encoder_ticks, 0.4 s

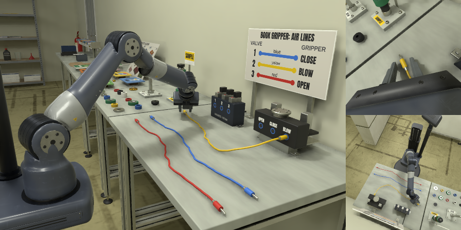R joints -18 55 57 46 44 -73, 677 324 24, 30 63 -72, 90 -44 -1, 36. Torso joints 350. Base. Camera 69 -842 411, 40 86 -30, 91 -42 0
1838,2670,2701,2571,2551,1220,36,350,0,0,2048

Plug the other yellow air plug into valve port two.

1837,2677,2698,2573,2547,1217,36,350,0,0,2048
